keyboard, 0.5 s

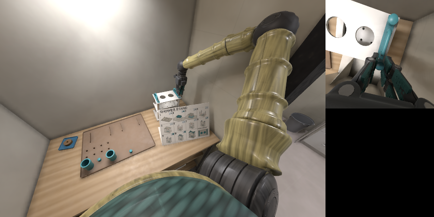R 148 550 795, 0 100 0, 94 0 33, 18. Base. Head -36 43. Camera 829, 0 68 73, 100 0 0

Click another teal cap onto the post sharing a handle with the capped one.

> f11 s4 x18
